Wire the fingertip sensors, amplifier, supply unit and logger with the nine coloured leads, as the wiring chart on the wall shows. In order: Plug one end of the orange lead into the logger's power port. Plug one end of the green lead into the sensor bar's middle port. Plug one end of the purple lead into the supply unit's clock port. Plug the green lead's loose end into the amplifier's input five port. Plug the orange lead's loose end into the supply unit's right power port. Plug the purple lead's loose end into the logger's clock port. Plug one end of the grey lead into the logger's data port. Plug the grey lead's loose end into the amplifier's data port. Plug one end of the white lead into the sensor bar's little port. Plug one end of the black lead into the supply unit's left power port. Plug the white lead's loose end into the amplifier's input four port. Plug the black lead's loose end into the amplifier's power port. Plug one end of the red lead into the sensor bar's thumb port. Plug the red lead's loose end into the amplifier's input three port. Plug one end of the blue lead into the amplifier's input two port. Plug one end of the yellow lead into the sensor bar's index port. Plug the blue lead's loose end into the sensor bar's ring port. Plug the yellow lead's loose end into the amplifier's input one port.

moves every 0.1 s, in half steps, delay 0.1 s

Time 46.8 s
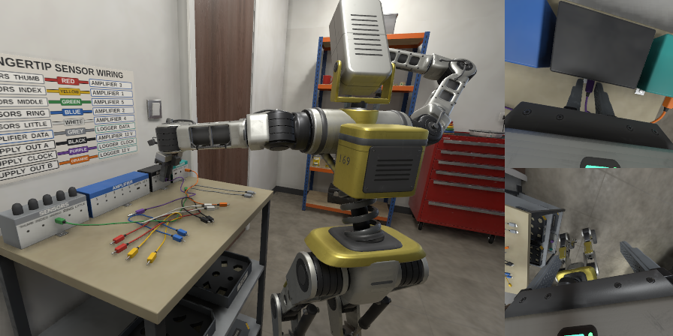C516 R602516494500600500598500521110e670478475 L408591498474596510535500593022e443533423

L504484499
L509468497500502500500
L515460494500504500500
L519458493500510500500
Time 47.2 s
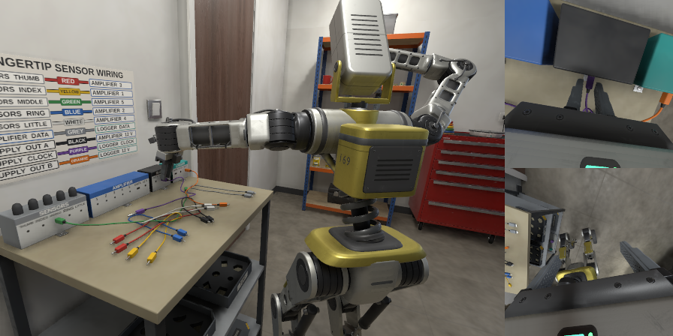C516 R602516494500600500598500521110e670478475 L409588497474596510536500593022e443532422

L524464490500520500500
L530470489500528500504
L537478486500538502500
L545486483502548502507
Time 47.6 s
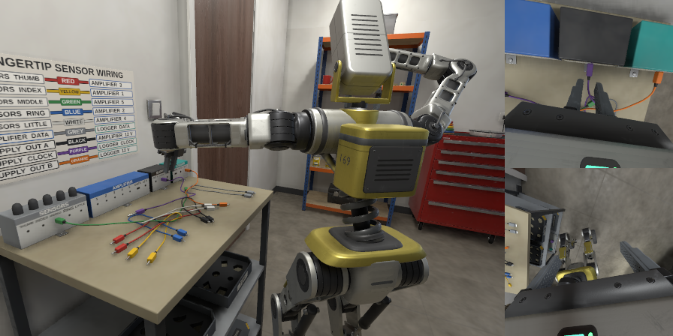C516 R602516494500600500598500521110e670478475 L414580495475596514548500588022e442530417

L552496478502556500500
L554504476500560500500
L552514482500560500500
L547524487500554498500
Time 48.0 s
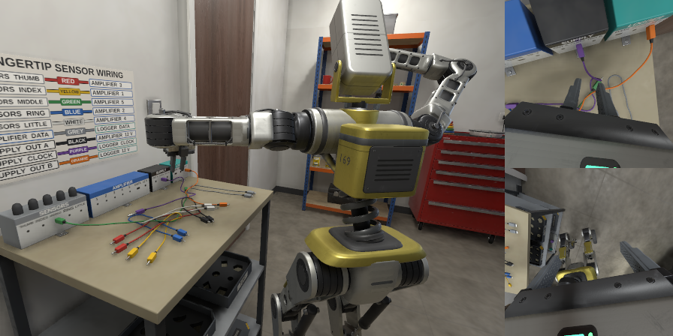C516 R602516494500600500598500521110e670478475 L423578492480595523575500567029e443526406

L533534497500544498500
L518540503500534500500
L507538507500524500500
L501530508502514500500
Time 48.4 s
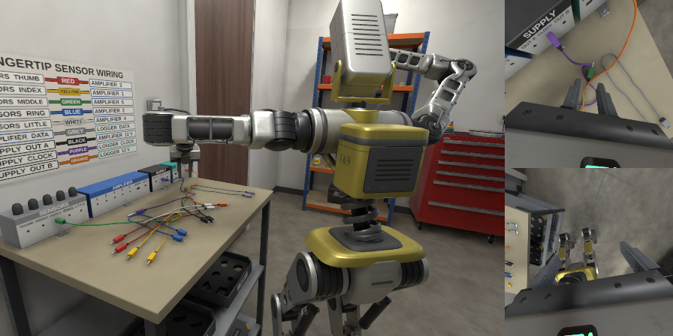C516 R602516494500600500598500521110e670478475 L432585490490595529595500532029e443525403

L499518506502506500500
L500506502500502500500
hold
hold
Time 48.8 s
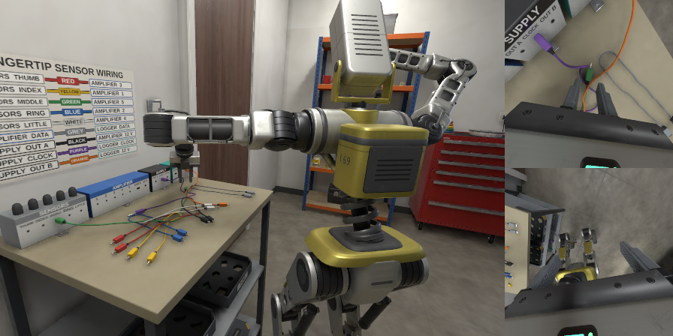C516 R602516494500600500598500521110e670478475 L432589491492595530597500526029e443525404

L500500500
L500500502500500500495
L496502512500504500500
L493502521500506500490
L493510521
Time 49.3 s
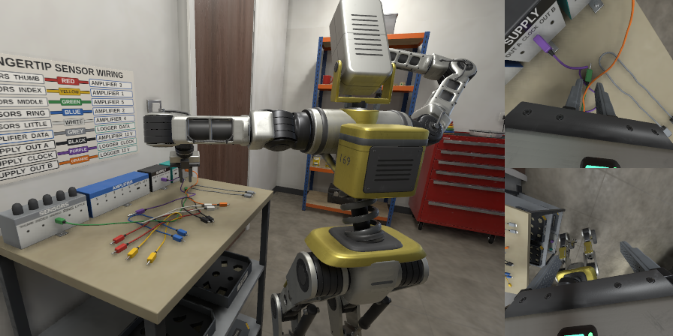C516 R602516494500600500598500521110e670478475 L432589492492595530597500525024e443526405

L496516514500502500500
L497520506
L500518502
L500514502
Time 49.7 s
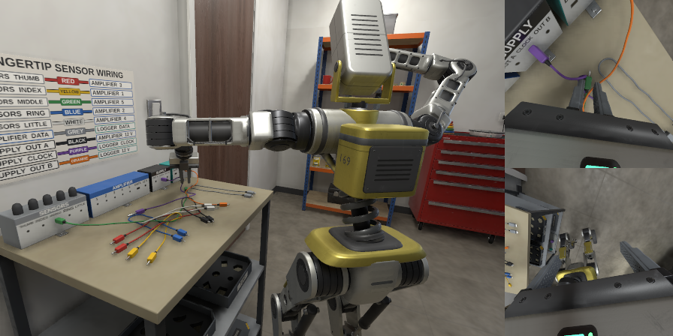C516 R602516494500600500598500521110e670478475 L431592495493595530597500523017e443528408

L500512502
L499510506
L496510512
L495510515
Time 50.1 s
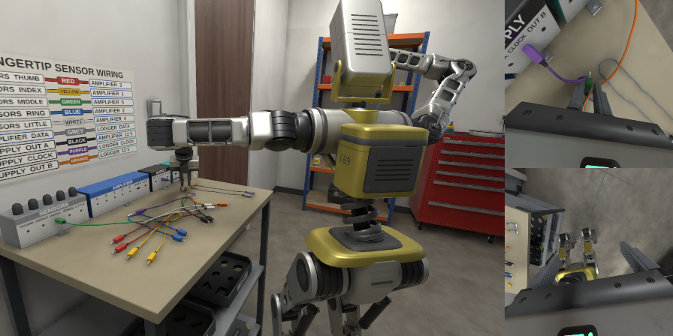C516 R602516494500600500598500521110e670478475 L431595496493595530597500523017e443529409

L497512516
L498518510
L500522502
L501516492
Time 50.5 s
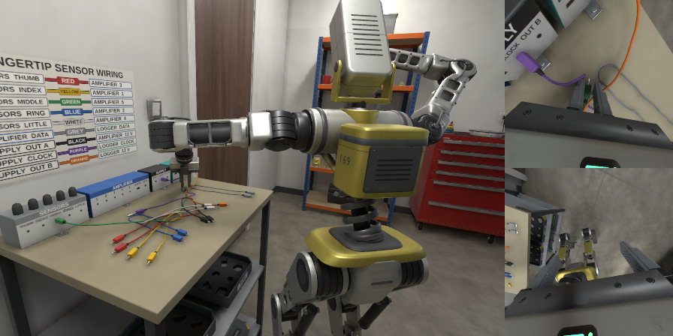C516 R602516494500600500598500521110e670478475 L430597499493595530597500523017e443531412

L503506484
L503504478
L505504481
L504504486
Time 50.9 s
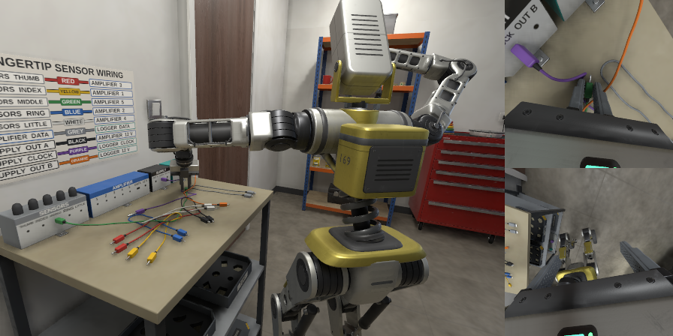C516 R602516494500600500598500521110e670478475 L430599497493595531597500523017e443530410

L503504494498500498483
hold
L500502498
hold
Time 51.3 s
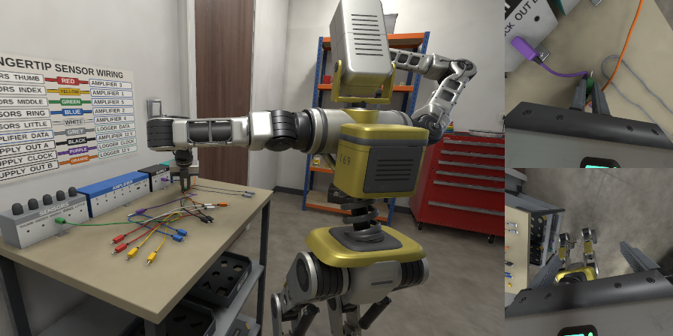C516 R602516494500600500598500521110e670478475 L431600495493595530597500523012e443529409

hold
hold
hold
hold
L500482500
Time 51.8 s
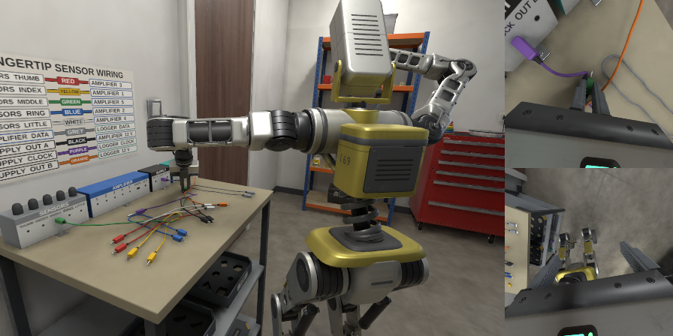C516 R602516494500600500598500521110e670478475 L431599495493595530597500523012e443529409

L500460498500498500500
L493438493500488500500
L487428482500478500500
L473428463500466500500
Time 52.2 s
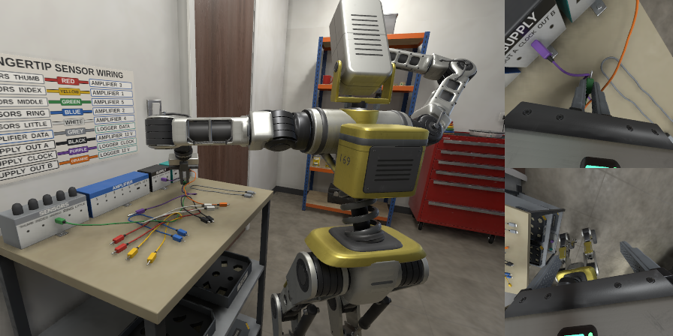C516 R602516494500600500598500521110e670478475 L430590493492595530596500528012e443527407

L459434441500454500500
L444448418500444500500e512474439
L437466403500436500500e517478434
L438488395500434500500
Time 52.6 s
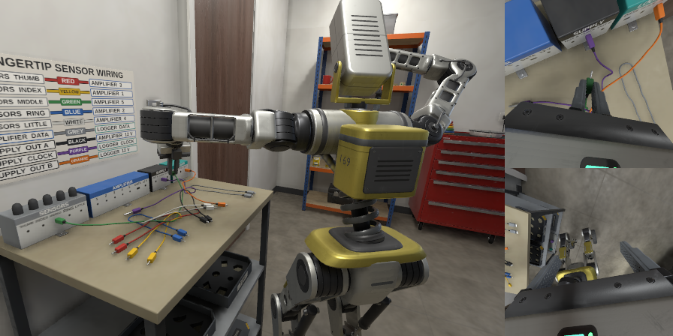C516 R602517494500600500598500521110e670478475 L420578479481595525580500560012e444522397

L442506395498438500500
L450528411498446500500
L454544434500456500500
L456552469500470500500
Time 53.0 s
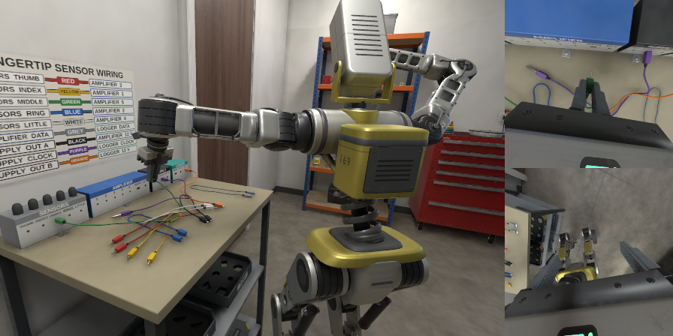C516 R602516494500600500598500521110e670478475 L409580459473595515547500588012e449517385

L460552498498482500500
L466540513
L470524511500498502500
L483510507
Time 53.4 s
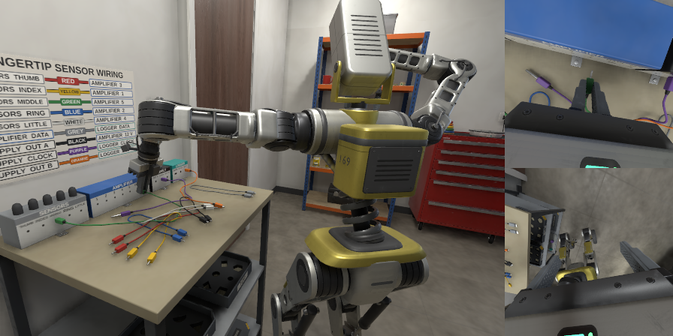C516 R602516494500600500598500521110e670478475 L400590458472595511536500593012e447518389

hold
hold
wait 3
L496500497
L492500497
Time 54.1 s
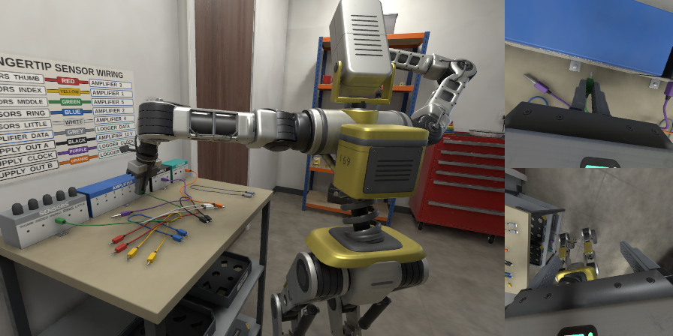C516 R602516494500600500598500521110e670478475 L399591459471595511536500593012e446519391

L491500494
L491498494
L490498496
L490500500
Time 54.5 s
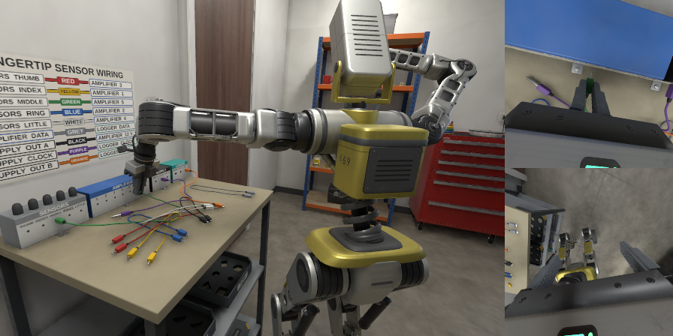C516 R602516494500600500598500521110e670478475 L397591458471595511536500593012e446519391

L489500504
L489500504
L489500504
L489500504502500502500
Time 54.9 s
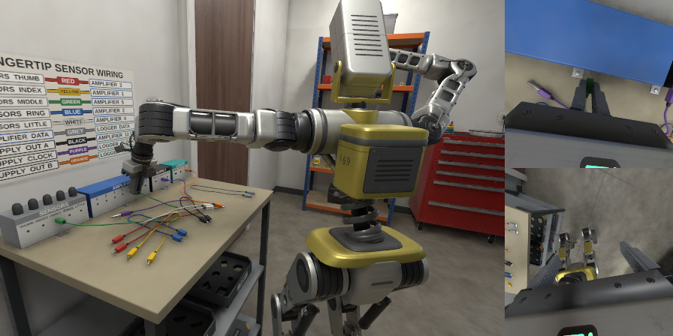C516 R602516494500600500598500521110e670478475 L395591458471595511536500593012e446520392

L487500504
L485500504
L485500504
L483500505
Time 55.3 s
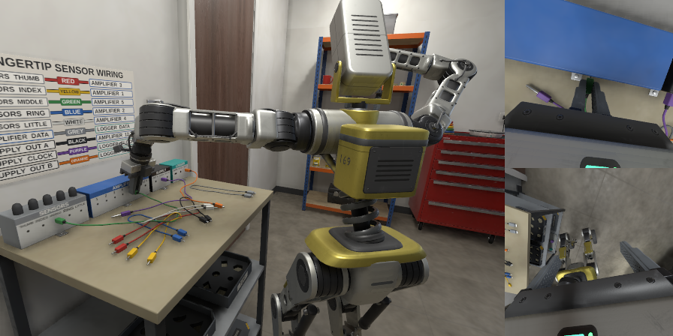C516 R603516494500600500598500521110e670478475 L394591459471595511536500593012e446520393

L481500507
L479500507
L479500507
hold
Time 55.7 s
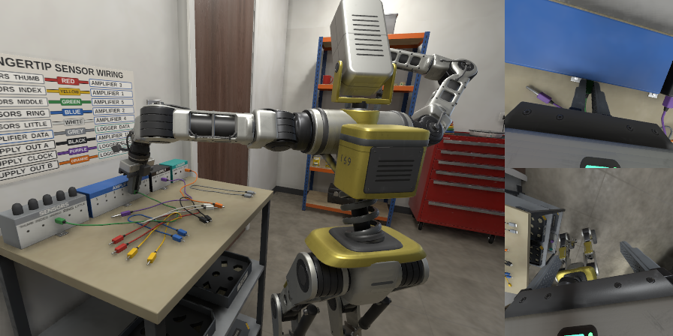C516 R603516494500600500598500521110e670478475 L392591459473596511536500593012e445521395

hold
L491500503
L498500500501500504510
L500500498
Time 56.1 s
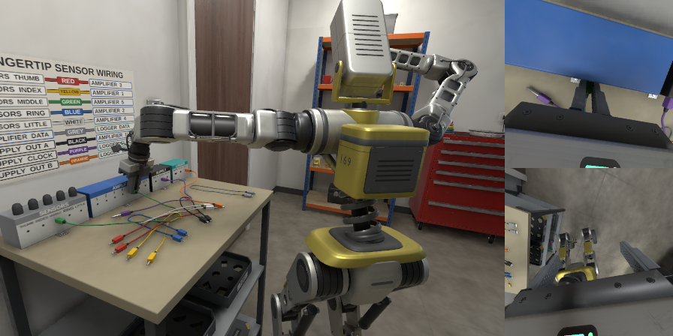C516 R603516494500600500598500521110e670478475 L392591459472596511536500593012e445521394

hold
hold
L500498500
L504484499
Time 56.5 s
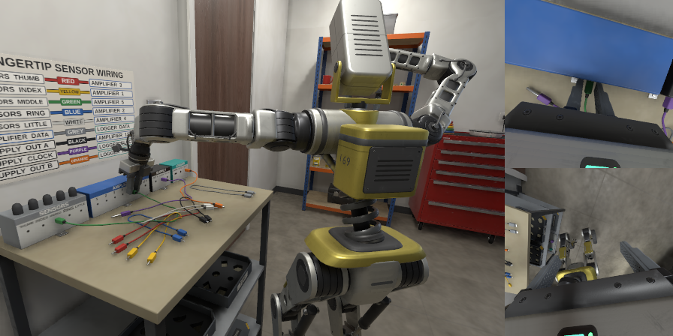C516 R602516494500600500598500521110e670478475 L392591459471595511536500593022e445521394

L511466498
L515458496500504500500
L517458495500510500500
L523462496500522500500
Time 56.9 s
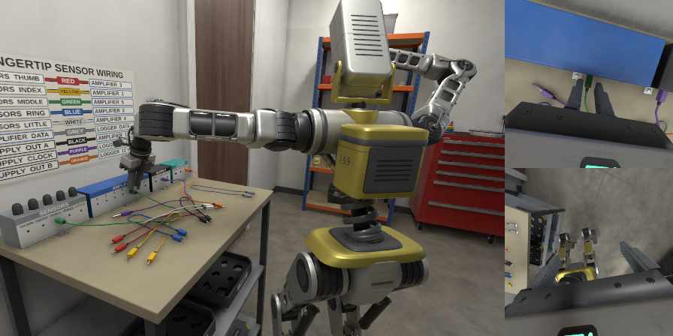C516 R602516494500600500598500521110e670478475 L394585459471595512537500593022e446519391

L531466499500532500500e510494473
L540472502500544500500e513494470
L550480502500552500500e516492466
L558490503500560498500e515494468
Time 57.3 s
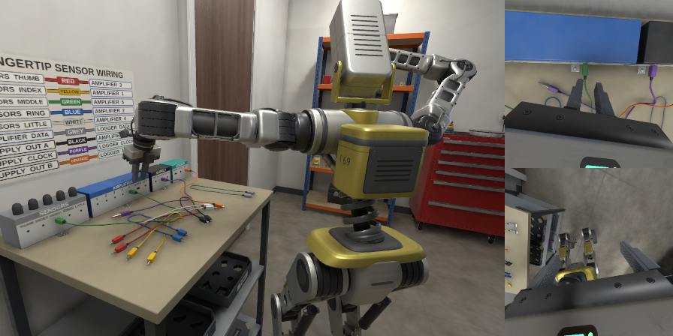C516 R602516494500600500598500521110e670478475 L401577458474595518557500582022e449517385

L562498504500566498500
L562502506500568498500
L560502506500570500503
L556502503500570500500
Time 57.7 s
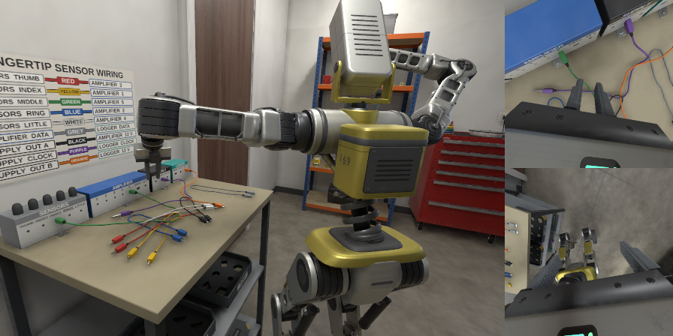C516 R602516494500600500598500521110e670478475 L413576459485595528588500547022e452516379

L554504503500570500500
L554502503500570500500
L554502503500570500500
L553502500498568500500
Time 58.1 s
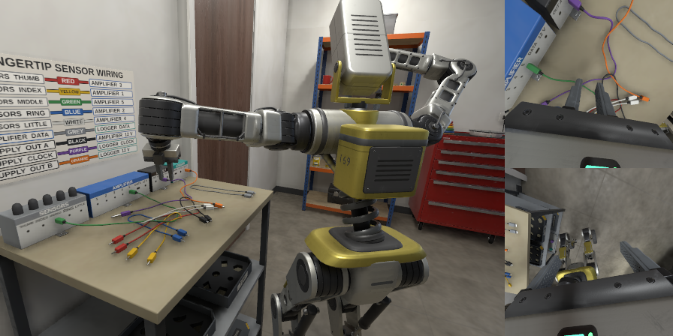C516 R602516494500600500598500521110e670478475 L425577460501595532600500497025e453516377

L553504500498568498504
L553502498500570498500e492516511
L553502498500570500500
L553502498500570500500
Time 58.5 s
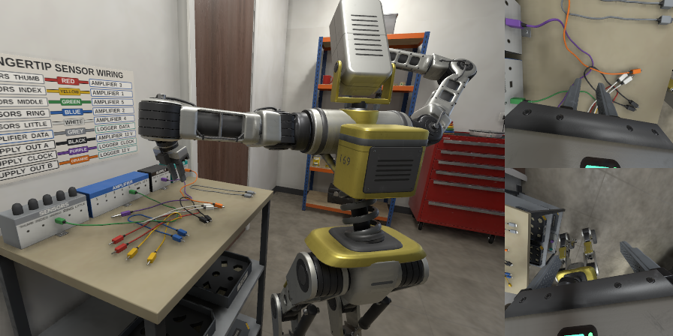C516 R602516494500600500598500521110e670478475 L437577460516595527586500448029e452518378

L553504498500570500500
L553502496500568500500
L555502497500568500500
L555504497500568500500
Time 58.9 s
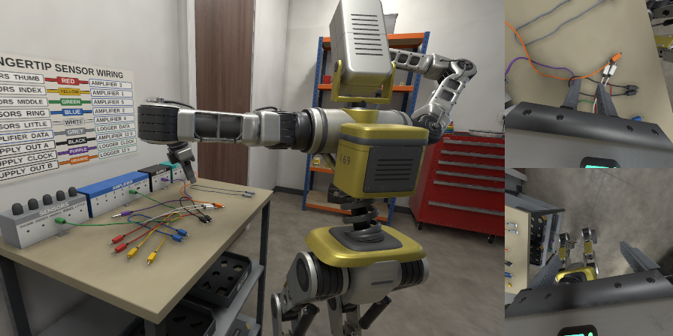C516 R602516494500600500598500521110e670478475 L448578459527595515549500413029e450519381

L557508497500568500500
L554516494500564500500
L550526494500558500500
L537534494500548500500
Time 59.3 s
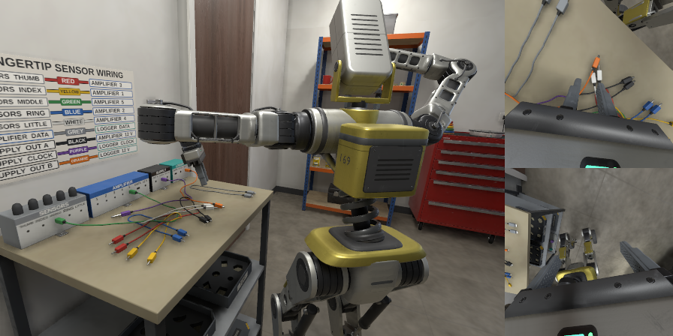C516 R602516494500600500598500521110e670478475 L460580458531595501501500400029e448520386

L527536494500538500500
L517534495500526500500
L513528496500516500500
L507518497
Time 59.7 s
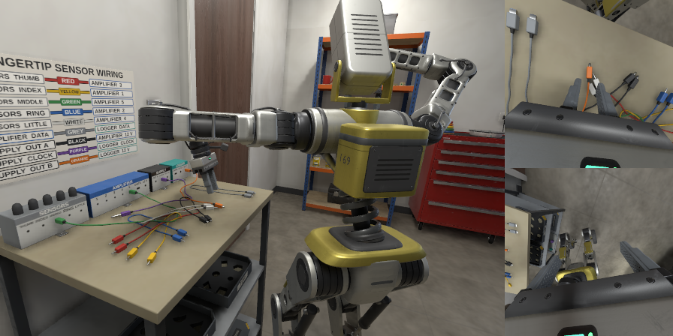C516 R602516494500600500598500521110e670478475 L467587457529595491472500404029e446521391

hold
hold
hold
L510506500500490500497
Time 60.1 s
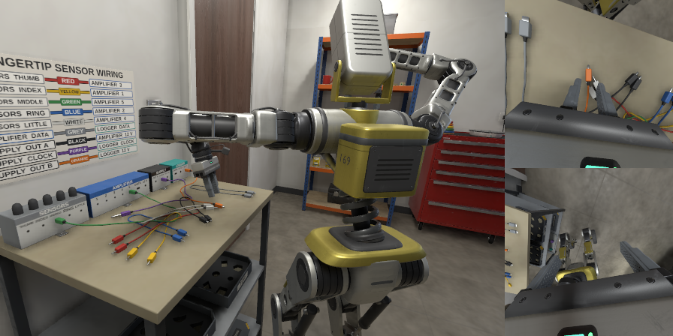C516 R602516494500600500598500521110e670478475 L467589457529595490469500405029e446521392

L523516498500482500493
L527520496500476500500
L525522496500476498500
L519528497500484498500
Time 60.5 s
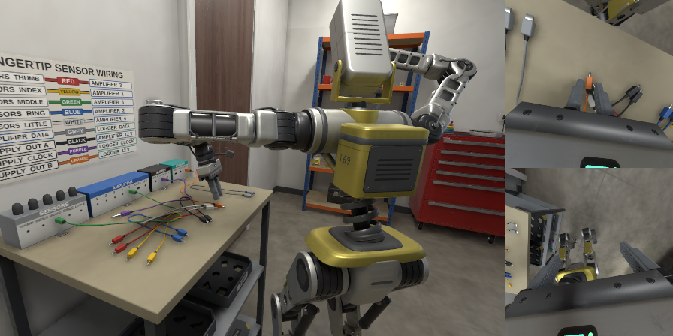C516 R602516494500600500598500521110e670478475 L472592456530595495482500402022e446521391

L512532498500492500500
L504528499
L496522499500500500497
L488514500500500500497
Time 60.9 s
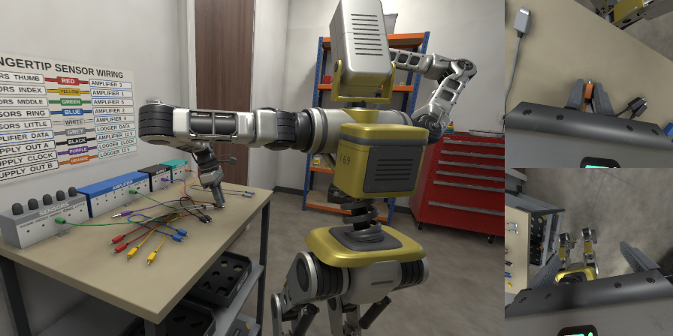C516 R602516494500600500598500521110e670478475 L474598456531595496488500401022e446521391

L486506502
hold
L498500502500500500481
Le500506500
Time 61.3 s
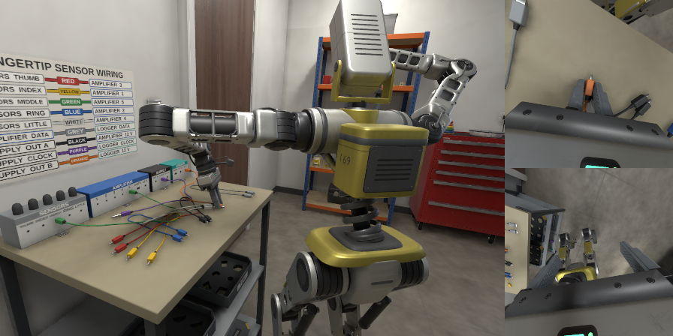C516 R602516494500600500598500521110e670478475 L472600456531595496488500401012e446521392

L498500500
hold
hold
L500500498
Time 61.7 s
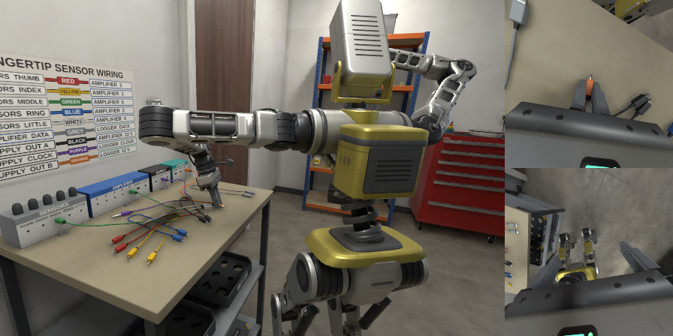C516 R602516494500600500598500521110e670478475 L472600456531595496488500401012e446522391

hold
hold
hold
L500480500
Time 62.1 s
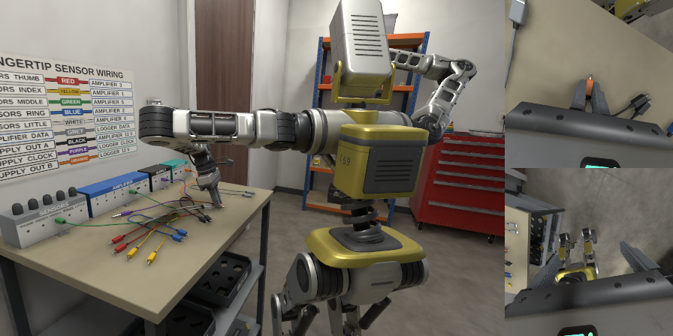C516 R602516494500600500598500521110e670478475 L472600456531595496488500401012e446522391

L500460500500498500500
L499452504500488500500
L497452508500478500500
L490448513500466500500
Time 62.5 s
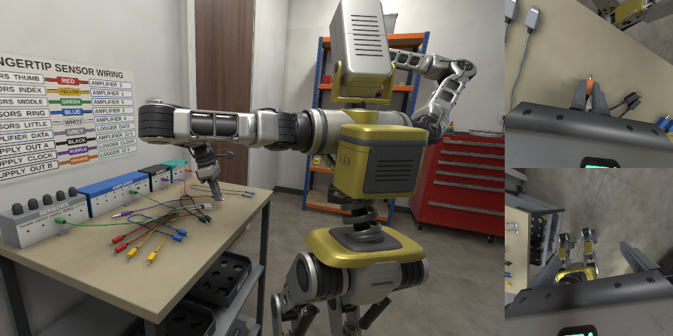C516 R602516494500600500598500521110e670478475 L471592456531595498494500400012e447520389

L484444522500454500500
L475444532500442500500e504506486
L463450541500434500500
L456460546500430500500
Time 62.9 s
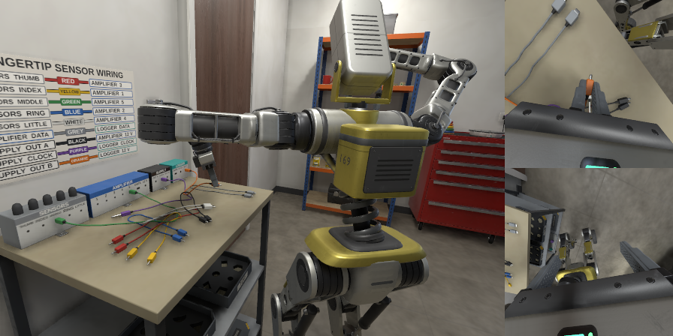C516 R602516494500600500598500521110e670478475 L467580462529595510530500405012e448520385

L456468550500428500500
L456472550500428500500
L456474548500426500500
L454478545500426500500
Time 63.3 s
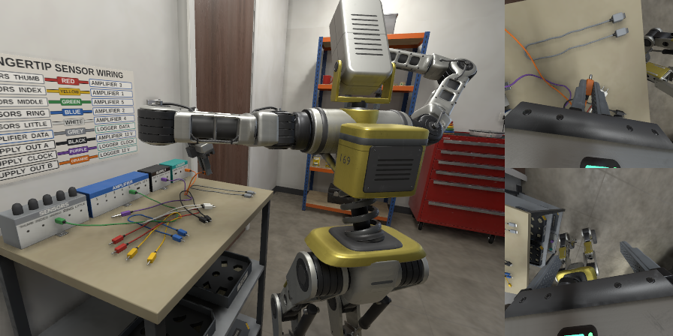C516 R602516494500600500598500521110e670478475 L458573472521595523574500433012e448520387

L454482547500426500500
L454488547500426500500
L454494545500428500500
L454498545500428500500
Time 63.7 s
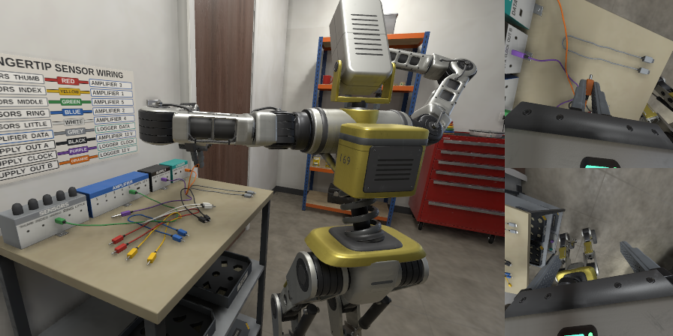C516 R602516494500600500598500521110e670478475 L448570482506595530598500482012e446521392

L454502545500426502500
L452506545500426502500
L452512545500426500500
L452520547502426500500
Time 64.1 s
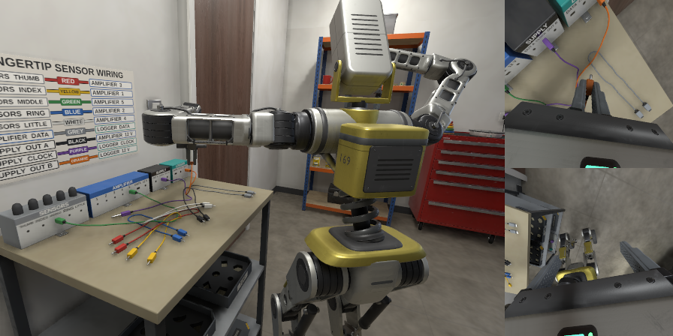C516 R602516494500600500598500521110e670478475 L437570492489595529594500535012e443524402

L452526547502426502500
L453534541500430502500
L458542536500436500500
L466550523500446500500
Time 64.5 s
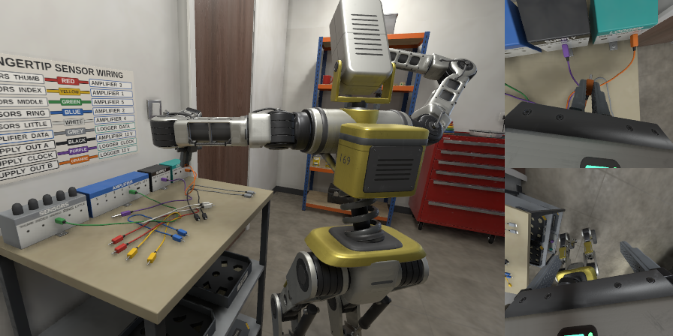C516 R602516494500600500598500521110e670478475 L429576500477595521568500574012e442528417

L474552512500456502500
L474546508500470502500
L472538510502482500500
L470528511502490500500
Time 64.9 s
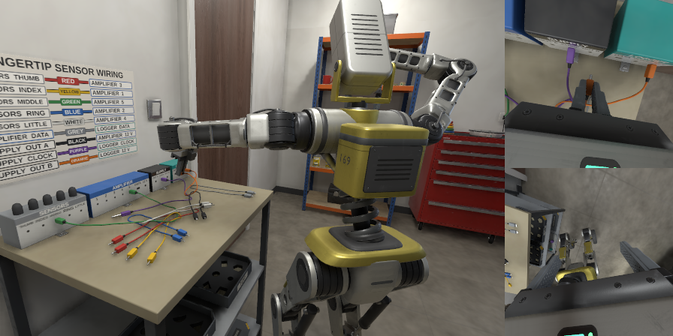C516 R602516494500600500598500521110e670478475 L422586504471595512540501592012e444532426

L472520510e501498516
L483510507e501494508
Le501502504
hold
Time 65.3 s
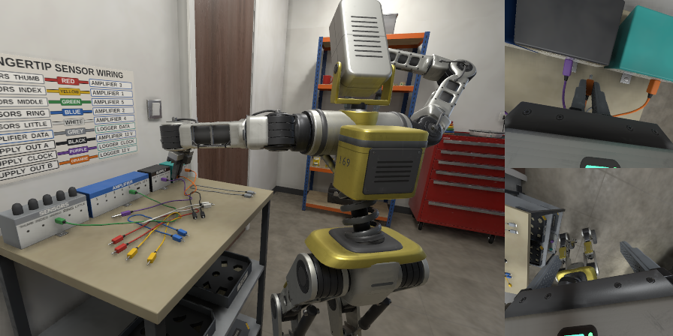C516 R602517494500600500598500521110e670479475 L416591506471595511536500593012e444533429

hold
hold
L498500500
L494500499503500507500
